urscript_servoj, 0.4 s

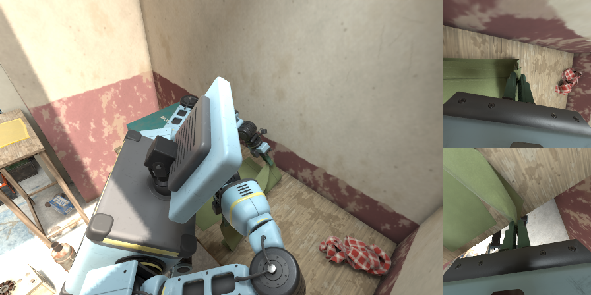R joints 142 6 -91 119 -70 86 -91, 304 21 176, 3 -8 -100, 38 -92 9, 6. L joints 127 80 -103 116 76 -47 76, 543 376 107, 58 -22 -78, 41 -75 52, 7. Torso joints 367. Base. Camera 249 -424 924, 5 75 -66, 100 -5 2
servoj([2.4831, 0.1023, -1.5925, 2.0726, -1.2198, 1.4923, -1.5961]) # right
rq_move(242) # right
servoj([2.2161, 1.4030, -1.7947, 2.0211, 1.3350, -0.8254, 1.3214]) # left
rq_move(238) # left
set_torso([0.367])
set_base([0.000, 0.000, 0.0000])

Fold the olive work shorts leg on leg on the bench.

servoj([2.4759, 0.1157, -1.5963, 2.0622, -1.2273, 1.5006, -1.6280]) # right
rq_move(239) # right
servoj([2.2110, 1.3841, -1.7917, 2.0021, 1.3364, -0.8215, 1.3225]) # left
rq_move(239) # left
set_base([-0.007, 0.004, -0.0050])
